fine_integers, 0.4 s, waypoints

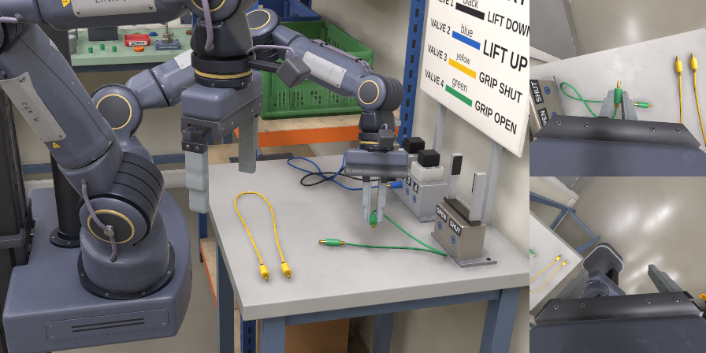R 182 -431 329, 0 0 -100, -60 -80 0, 110. L 509 -104 83, -10 -33 -94, -95 30 0, 13. Base. Camera 66 -1150 663, 20 89 -41, 98 -22 1
18168,-43121,32940,29790,-9964,-44,11000,50936,-10356,8252,16785,-22943,2993,1258,0,0,0

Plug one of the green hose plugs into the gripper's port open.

18174,-43115,32960,29788,-9959,-28,11000,54081,-10155,8171,23782,-16668,4269,0,13,0,-2
